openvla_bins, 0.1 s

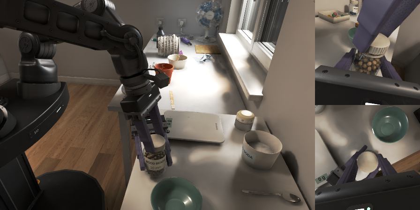R -7 93 565, 26 88 40, -40 47 -78, 55. L -4 160 587, 20 77 -60, -98 10 -19, 65. Camera 485, 1 -85 -52

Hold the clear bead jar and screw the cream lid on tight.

128 128 128 133 158 153 105 128 128 128 128 128 128 128
